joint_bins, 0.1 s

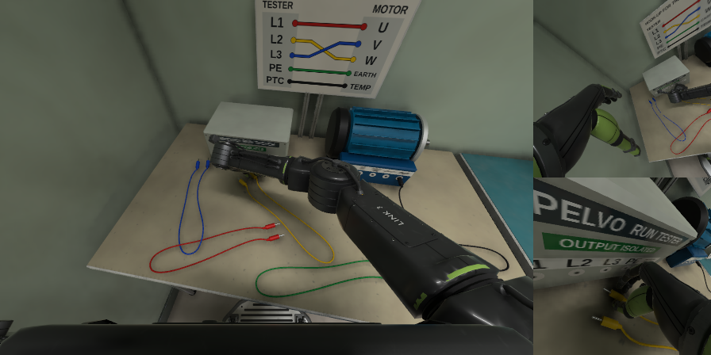R joints 69 -12 -91 49 36 -94 119, 560 49 15, 7 2 -100, 62 -79 2, 20, tips 15 29 125, 23 65 125, 6 64 125, -10 40 66, -22 39 60. L joints 7 142 42 83 132 -93 27, 327 276 627, 0 0 -100, -100 0 0, 96, tips 15 12 123, 21 -106 124, 4 -106 125, -13 -107 122, -28 -104 102. Torso joints 473. Base. Head 0 52. Camera 98 2 585, 62 0 -79, 0 -100 0

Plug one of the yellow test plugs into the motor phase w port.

128 128 128 127 128 129 128 56 128 127 127 128 128 128 128 128 128 128 128 128 128 128 128 128 128 128 128 128 128 128 255 128 128 128 128 128 128 128 128 128 128 128 128 128 128 128 128 128 128 128 128 128
